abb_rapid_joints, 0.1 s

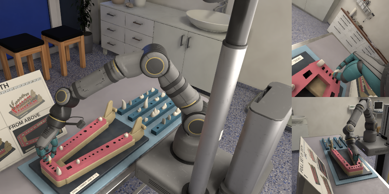R joints -35 31 6 93 42 38 -80, 384 392 928, 0 0 -100, 0 100 0, 3, tips 13 27 104, 13 48 106, 6 37 57. Torso joints 537. Base. Camera -247 708 1608, 51 -67 -54, -77 -64 7
MoveAbsJ [-35.5,31.5,6.0,93.0,42.2,37.9,-80.1], vmax, fine, tool0;
g_MoveTo 2.9;
Set_thumb [13.4,27.4,104.1];
Set_index [13.2,48.4,105.8];
Set_middle [5.8,37.3,56.6];
Set_torso [536.9];
Set_base [0.0,0.0,0.0];

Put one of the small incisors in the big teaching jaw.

MoveAbsJ [-35.5,32.2,6.2,92.7,42.3,37.5,-80.3], vmax, fine, tool0;
g_MoveTo 0.0;
Set_thumb [13.7,32.2,103.0];
Set_index [13.6,44.1,103.7];
Set_middle [5.8,37.3,56.7];
